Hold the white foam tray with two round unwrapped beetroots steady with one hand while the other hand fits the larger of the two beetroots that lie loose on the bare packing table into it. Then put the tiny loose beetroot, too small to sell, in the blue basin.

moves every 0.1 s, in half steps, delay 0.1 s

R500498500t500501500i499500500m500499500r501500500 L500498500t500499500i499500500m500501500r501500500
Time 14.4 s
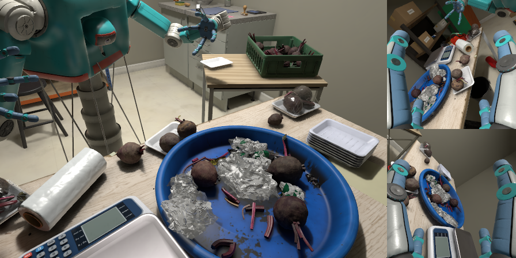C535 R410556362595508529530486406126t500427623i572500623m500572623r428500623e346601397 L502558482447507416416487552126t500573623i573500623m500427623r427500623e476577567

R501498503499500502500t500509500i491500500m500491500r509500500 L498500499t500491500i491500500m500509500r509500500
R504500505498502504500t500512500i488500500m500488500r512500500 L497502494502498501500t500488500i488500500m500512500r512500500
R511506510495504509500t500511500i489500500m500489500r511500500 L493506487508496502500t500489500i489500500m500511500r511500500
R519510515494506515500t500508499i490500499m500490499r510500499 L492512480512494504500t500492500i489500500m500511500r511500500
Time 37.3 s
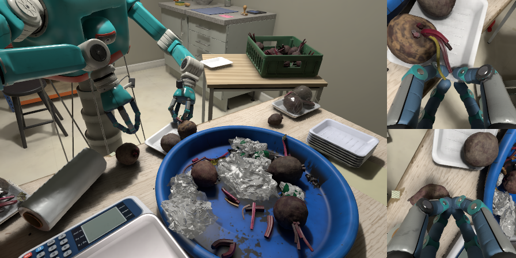C535 R456598384536592485535472411001t500493623i507500624m500507624r493500624e386538341 L486619426478568430418448475009t500512620i514500621m500490620r486500622e472577531

Ri494500497
hold
hold
hold
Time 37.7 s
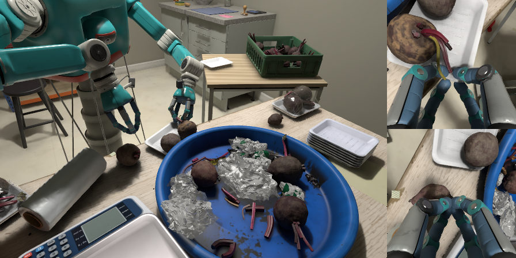C535 R456598384536592485535472411001t500493623i507500624m500507624r493500624e386538341 L486619426478568430418448475009t500512620i514500621m500490620r486500622e472577531

hold
Rt500504498
hold
Rr506500497
hold
Rm500495497
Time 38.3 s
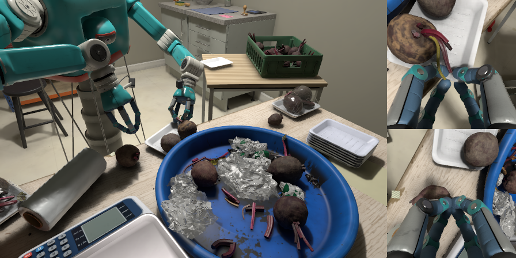C535 R456598384536592485535472411002t500492623i507500624m500508624r493500624e386538341 L486619426478568430418448475009t500512620i514500621m500490620r486500622e472577531

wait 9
Rt500503498m500495497
hold
Ri495500497
hold
hold
hold
Rr505500496
hold
hold
hold
hold
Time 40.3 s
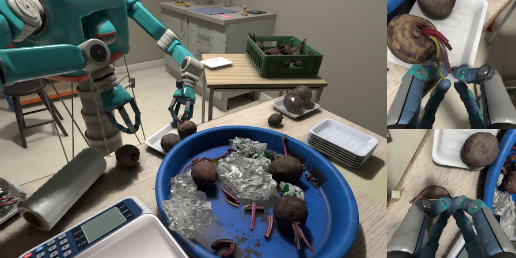C535 R456598384536592485535472411004t500491623i508500624m500509623r492500623e386538341 L486619426478568430418448475009t500512620i514500621m500490620r486500622e472577531

hold
Rt500498500i501500500m500502500r498500500
Rt500502500i498500500m500498500r501500500
Rt500502500i497500500
hold
Rt500500499i498500498m500499499r500500499
Rt500502497i493500496m500495496r505500497
Ri493500496
hold
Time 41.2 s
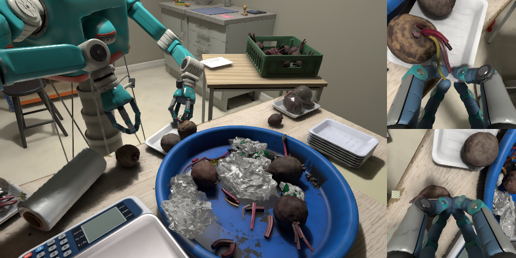C535 R456598384536592485535472411003t500492622i507500623m500508623r493500623e386538341 L486619426478568430418448475009t500512620i514500621m500490620r486500622e472577531

hold
hold
hold
hold
hold
hold
Rm500496498
hold
hold
hold
hold
hold
hold
hold
Rr505500498
Ri495500497
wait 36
Rm500497498
hold
hold
Rm500496498
Rt500502499i496500498m500497498r504500498
R498496499501502498500t500491502i507500501m500508501r493500501
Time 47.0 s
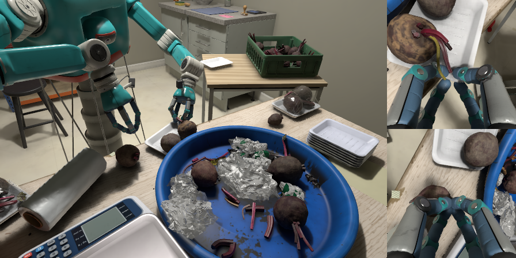C535 R456598384536592485535472411003t500492622i507500623m500508623r493500623e386538341 L486619426478568430418448475009t500512620i514500621m500490620r486500622e472577531

R498496499503504499500t500471503i529500503m500529503r472500503
R496494498504508497500t500461501i541500501m500541501r459500501
R496494495505514496500t500468499i537500499m500535499r464500499
R494492495506518497500
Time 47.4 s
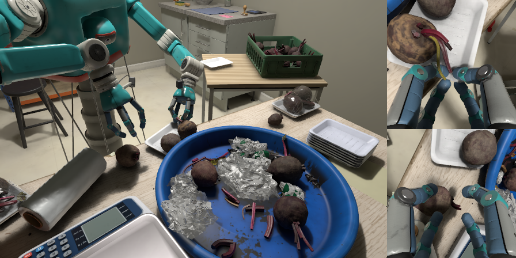C535 R456597384537592485531473409063t500460625i535500626m500537625r466500626e386537341 L486619426478568430418448475009t500512620i514500621m500490620r486500622e472577531

R494492495509520496500i510500498
R494492495510520494500t500499499m500503499
R494492495510522494500
R494492495509522496500
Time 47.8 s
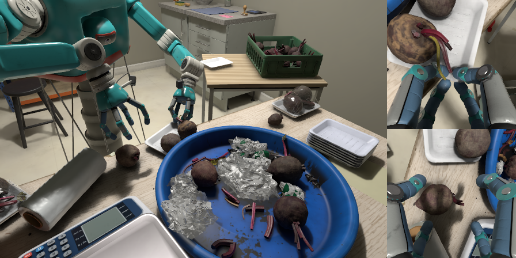C535 R454596383538591486513479403087t500450623i550500624m500551623r450500623e382535341 L486619426478568430418448475009t500512620i514500621m500490620r486500622e472577531

R494492495509522496500m500499500
R493492492509522496500
R493492492507520495500i499500500r501500500
R494492495507518495500
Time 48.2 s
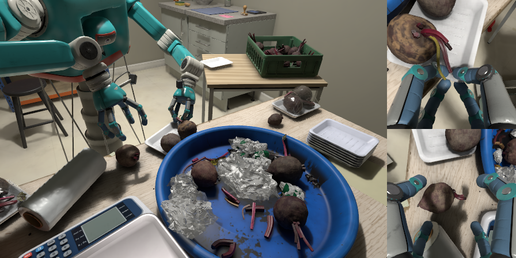C535 R453595381539591485497485401086t500450623i550500624m500550623r450500623e380533341 L486619426478568430418448475009t500512620i514500621m500490620r486500622e472577531

R496492495506516497500
R496494495504512497500
R496496498503506499500
R497496501501502498500
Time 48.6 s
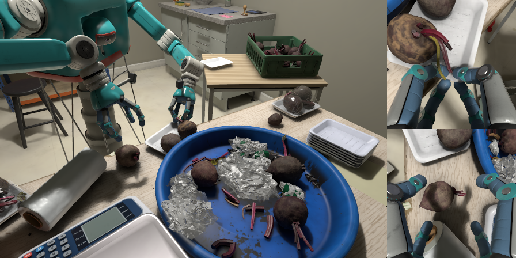C535 R453594380539591485488489401086t500450623i549500624m500550623r451500623e378532341 L486619426478568430418448475009t500512620i514500621m500490620r486500622e472577531

hold
R500498500500500500500
R500498500
hold
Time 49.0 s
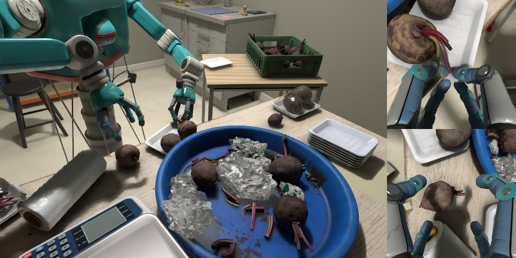C535 R453594380539591485488489401086t500450623i549500624m500550623r451500623e378532341 L486619426478568430418448475009t500512620i514500621m500490620r486500622e472577531

hold
hold
hold
hold
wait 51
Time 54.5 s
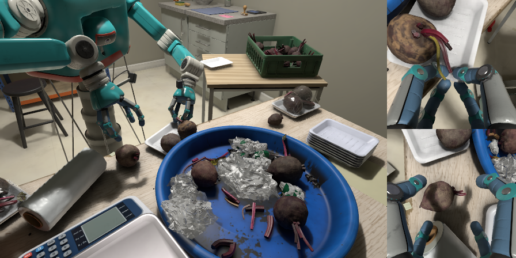C535 R453594380539591485488489401086t500450623i549500624m500550623r451500623e378532341 L486619426478568430418448475009t500512620i514500621m500490620r486500622e472577531

hold
hold
hold
hold
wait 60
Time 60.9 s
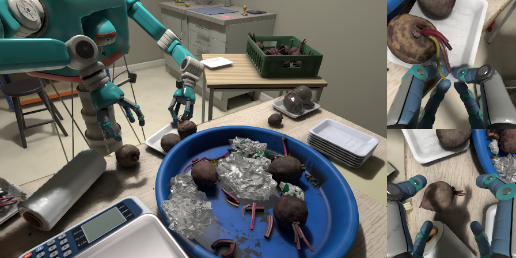C535 R453594380539591485488489401086t500450623i549500624m500550623r451500623e378532341 L486619426478568430418448475009t500512620i514500621m500490620r486500622e472577531

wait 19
R496502498503498499500t500501501m500498501r501500500
R493510496507498499500m500499501
R489522494513496498500m500499500
R487534491517494498500
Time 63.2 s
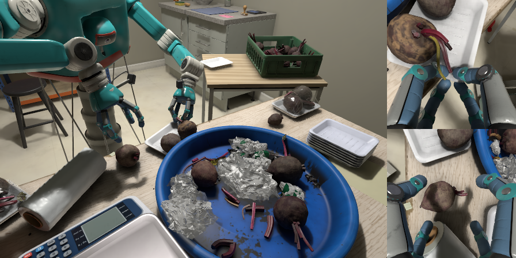C535 R452595380540591488489491401084t500451623i549500624m500549623r451500623e377531341 L486619426478568430418448475009t500512620i514500621m500490620r486500622e472577531

R487546486523490499500
R490552488524490497500
R497550492515494497500
R501544498
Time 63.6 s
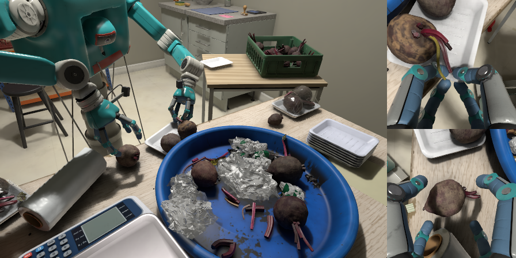C535 R450607378542591505495508400084t500451624i549500624m500548623r451500623e370529341 L486619426478568430418448475009t500512620i514500621m500490620r486500622e472577531

R503532499
R504520500500500500500t500503500i496500500m500496500r504500500
R503514499t500511500i489500500m500488500r512500500
R502510501i489500500m500488500r512500500
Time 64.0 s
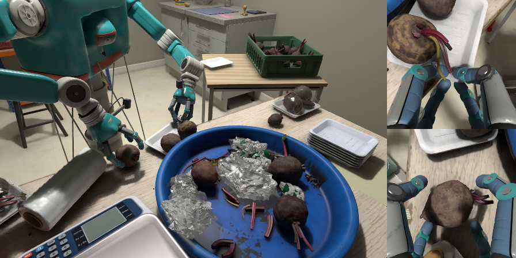C535 R451613378542591507496509401082t500452624i549500624m500548623r452500623e371534341 L486619426478568430418448475009t500512620i514500621m500490620r486500622e472577531

Rt500511500i488500500m500488500r499500500
Rt500501499i499500499m500499499r501500499
Rt500503498i493500498m500494498r508500498
Rt500507498i487500497m500488497r516500497
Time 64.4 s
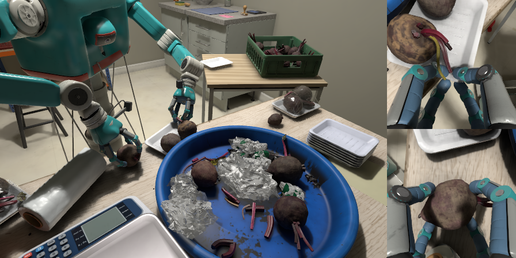C535 R451614378542591507496509401060t500463624i539500624m500537623r458500623e371536341 L486619426479568430418448475009t500512620i514500621m500490620r486500622e472577531

Rt500512497i481500495m500482495r521500495
hold
hold
Rm500484496
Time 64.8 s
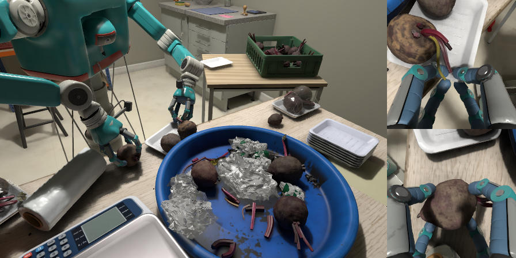C535 R451614378542591507496509401057t500465622i537500623m500535622r461500623e371536341 L486619426478568430418448475009t500512620i514500621m500490620r486500622e472577531

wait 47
Ri483499495m501484496r519499495
Ri483499495m501484496r519499495
Rm501484496r519499496
Ri483499496m501484496r519499496
Ri483499496m501484496r519499496
Ri483499495m501484495r519499495
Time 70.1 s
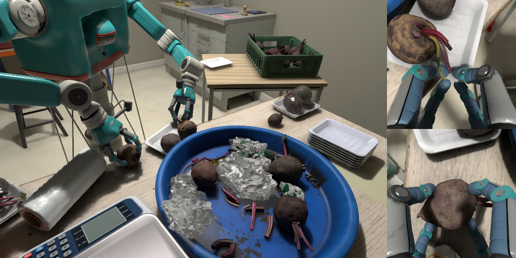C535 R451614378542591507496509401057t500465622i537500623m500535622r462500623e371536341 L486619426478568430418448475009t500512620i514500621m500490620r486500622e472577531

Ri483499495m501484495r519499495
Ri483499495m501484495r519499495
Ri483499495m502484496r519499495
R500496500i483499495m502484496r519499495
R500488500i483499495m502484496r519499495
R500478500i483499495m502484495r519499495
R499464502i483499495m502484495r519499495
R499452502500496500500i483499495m502484495r519499495
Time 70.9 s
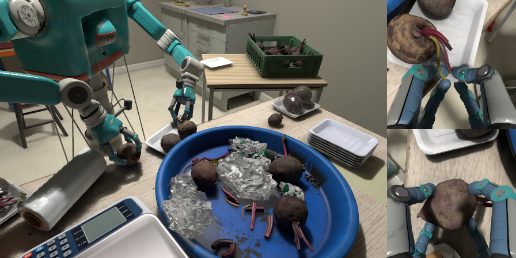C535 R451612378542591507496509401057t500465622i537500623m500535622r462500623e371532341 L486619426478568430418448475009t500512620i514500621m500490620r486500622e472577531

R503446504499484497500i483499496m502484496r519499495
R506448505497474494500i483499496m502484496r519499495
R511454513497468494500i483499496m502484496r519499495
R518460518497464494500i483499495m502484495r519499495
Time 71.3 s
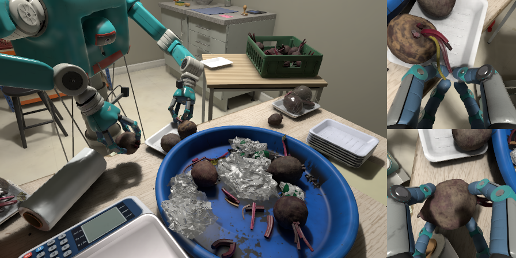C535 R452602379543590511509508401057t500465622i537500623m500535622r462500623e371523342 L486619426478568430418448475009t500512620i514500621m500490620r486500622e472577531

R524466524497464494500i483499495m502484495r519499495
R526476527497464494500i483499495m502484495r519499495
R529484531497464494500i483499495m502484495r519499495
R531490532495464493500i483499495m502484495r519499495
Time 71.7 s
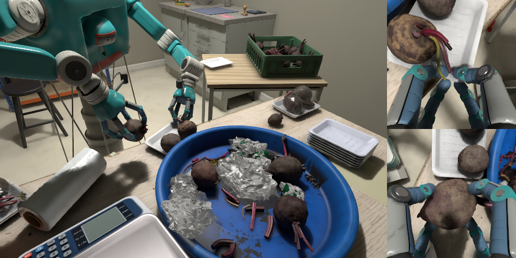C535 R457596384542588521536505407057t500465622i537500623m500535622r462500623e375527341 L486619426478568430418448475009t500512620i514500621m500490620r486500622e472577531

R532494534495464493500i483499496m502484496r519499495
R531496532497464494500i483499496m502484496r519499495
R531496532497464494500i483499496m502484496r519499495
R533496533497464494500i483499495m502484495r519499495
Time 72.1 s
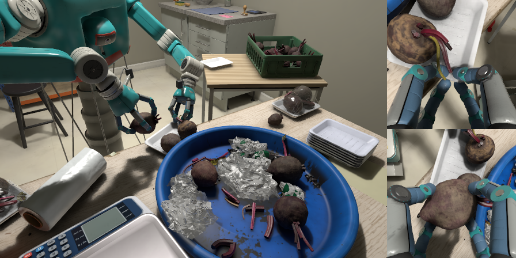C535 R464595391540587528557500418057t500465622i537500623m500535622r462500623e380534341 L486619426478568430418448475009t500512620i514500621m500490620r486500622e472577531

R532494534497464494500i483499495m502484495r519499495
R530496534497464494500i483499495m502484495r519499495
R531498532495464493500i483499495m502484495r519499495
R533506533495468493500i483499495m502484495r519499495
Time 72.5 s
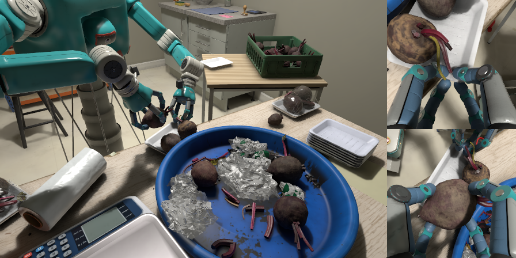C535 R470595398535587536577496436057t500465622i537500623m500535622r462500623e390541342 L486619426479568430418448475009t500512620i514500621m500490620r486500622e472577531

R533520535497476496500i483499496m502484496r519499495
R531534532499486497500i483499496m502484496r519499495
R518546521498494499500i483498495m502484495r519498495
R505548507i483498495m502484495r519498495
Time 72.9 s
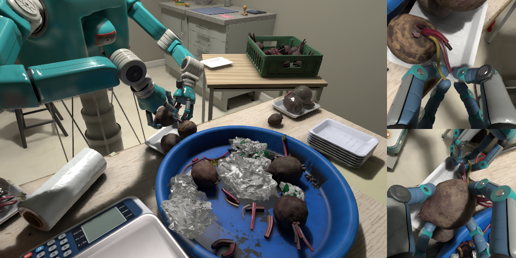C535 R478601406530586540587492452057t500465622i537500623m500535622r462500623e401551346 L486619426478568430418448475009t500512620i514500621m500490620r486500622e472577531

R499538502i483498495m502484495r519498495
R498528499i483498495m502484495r519498495
R497522501i483498496m502485496r519498495
R498520499i483498496m502485496r519498495
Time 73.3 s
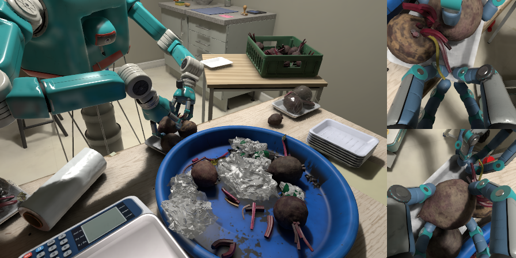C535 R478610406530587540588492452057t500465622i537500623m500535622r462500623e401555348 L486619426479568430418448475009t500512620i514500621m500490620r486500622e472577531

R500516500i483498496m502485496r519498495
R500512500i483498495m502485496r519498495
Ri483498495m502485496r519498495
Ri483498496m502485496r519498495
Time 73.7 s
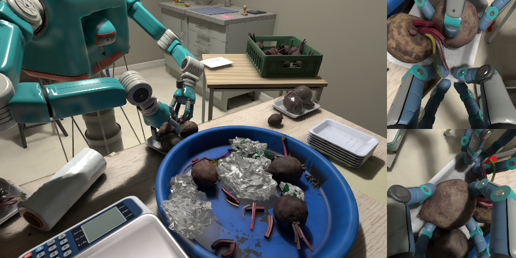C535 R478613406530587540588492452057t500465622i537500623m500535622r462500623e401557348 L486619426479568430418448475009t500512620i514500621m500490620r486500622e472577531

Ri483498496m502485496r518498495
Ri483498496m502485496r518498495
Ri483498495m502485496r518498495
Ri483498495m502485496r518498495
Ri483498495m502485496r518498495
Ri483498495m502485496r518498495
Ri483498495m503485496r518498495
Ri483498495m503485496r518498495
Ri483498495m503485496r518498495
Ri483498495m503485496r518498495
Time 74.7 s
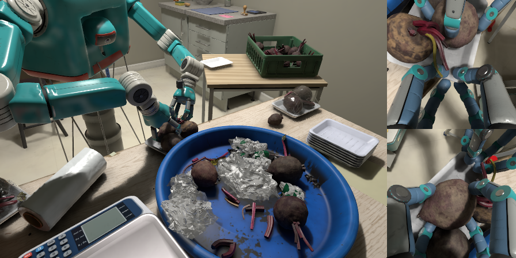C535 R478613406530587540588492452057t500465622i537500623m500535622r462500622e401557348 L486619426479568430418448475009t500512620i514500621m500489620r486500622e472577531

Ri483498496m503485496r518498496
Ri483498496m503485496r518498496
Ri483498495m503485496r518498495
Ri483498495m503485496r518498495
Ri483498495m503485496r518498495
Ri483498495m503485496r518498495
Ri483498496m503485496r518498496
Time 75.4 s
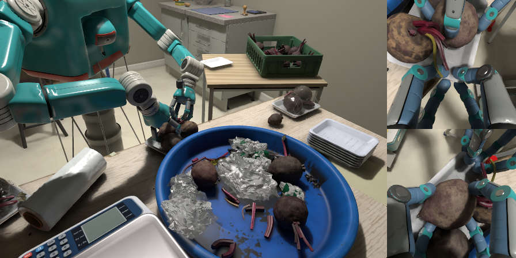C535 R478613406530587540588492452057t500465622i537500623m500535622r462500622e400557348 L486619426479568430418448475009t500512620i514500621m500489620r486500622e472577531

Ri483498496m503485496r518498496
Ri483498495m503485496r518498495
Ri482498495m503485496r518498495
Ri482498495m503485496r518498495
Ri482498495m503485496r518498495
Ri482498495m503485496r518498495
Ri482498495m503485496r518498495
Ri482497495m503485496r518497496
Ri482497495m503485496r518497496
Ri482497495m503485496r518497496
Ri482497495m503485496r518497495
Ri482497495m503485496r518497495
Ri482497495m503485496r518497495
Ri482497495m503485496r518497496
Ri482497495m503485496r518497496
Ri482497495m503485496r518497496
Rt500511497i482497495m503485496r518497496
Ri482497495m503485496r518497496
Ri482497495m503485496r518497496
Ri482497495m503485496r518497496
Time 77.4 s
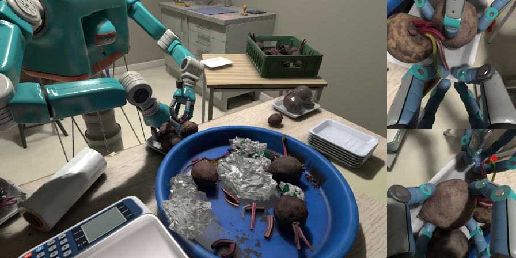C535 R478613406530587540588492452057t500465622i537500623m500535622r462500623e401557348 L486619426479568430418448475009t500512620i514500621m500489620r486500622e472577531

Ri482497495m503485496r518497496
Ri482497495m503485496r518497496
Ri482497495m503485496r518497496
Ri482497495m503485496r518497496
Ri482497495m503485496r518497496
Ri482497495m503485496r518497496
Ri482497495m503485496r518497496
Ri482497495m503485496r518497496
Ri482497495m503486496r518497496
Ri482497495m503486496r518497496
Ri482497495m503486496r518497496
Ri482497495m503485496r517497496
R500500500t500506498i491498498m502493498r509498498
R500502500t500499500i499500500m500499500r501500500
Rt500499500i501500500m500501500r499500500
R499498502t500498500i502500500m500503500r497500500
R497494501t500497500i503500500m500504500r496500500
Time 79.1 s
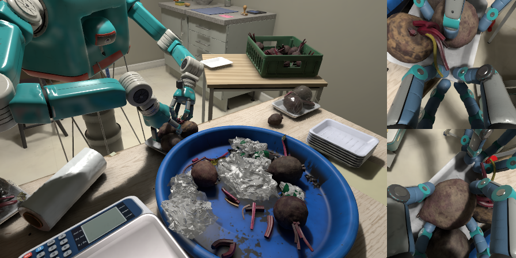C535 R478613406530587540587492452061t500462622i539500623m500537622r460500623e400557348 L486619426478568430418448475009t500512620i513500621m500489620r486500622e472577531

R498486499t500495500i505500500m500506500r495500500
R497474496t500495500i504500500r498500500e499480493
R496462495t500496501m500504501
R495448497 Lt500501500i496500498m500501499r505500497
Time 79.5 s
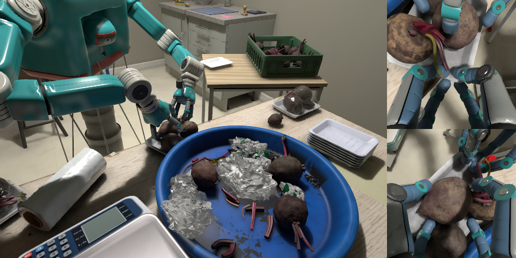C535 R478609405530587540587492452071t500457623i543500623m500542622r456500623e400553347 L486619426478568430418448475009t500512620i513500621m500489620r486500622e472577531

R499434497r500500501 Lt500506501i502500500m500495501r499500499
R510422498499500497500m500501500 Lt500510503i508500502m500489503r493500501
R523412503497504492500 Lt500511502i510500502m500488503r491500501
R543414513497508489500t500501500i498500501m500498500r502500500 Lt500507502r492500501
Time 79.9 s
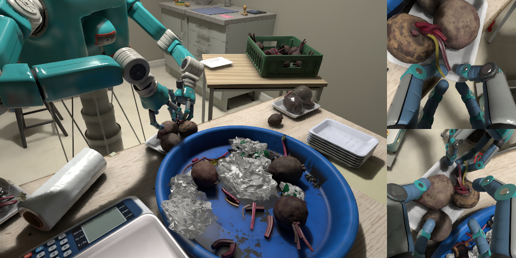C535 R480596405532586539587490452074t500456623i543500623m500543623r456500623e401548346 L486619426478568430418448475022t500519622i517500622m500483622r481500623e472577531

R561428521495510488500t500506499i492500500m500492499r508500499 Li505500501r494500501
R578444527493510487500t500503500i497500500m500497500r503500500 L500494504r498500500
R585460531494510486500t500504499i494500499m500495499r506500499 L502490510
R588466535494510486500t500510499i487500498m500487498r513500498 L503482520
